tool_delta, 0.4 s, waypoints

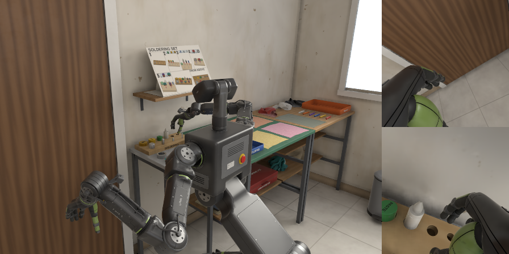R -98 632 1886, -30 95 4, -57 -21 79, 50, tips 15 14 125, 24 79 126, 6 80 126, -10 40 66, -22 39 59. L -359 647 906, 0 100 0, 75 0 -67, 96, tips 15 12 123, 21 -106 124, 4 -106 125, -13 -107 122, -28 -104 102. Base. Camera 711, 0 31 95, 100 0 0

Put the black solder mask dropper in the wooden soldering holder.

R437388451516500504499t500500500i500500500m500500500l501500499 L500501500500500500500
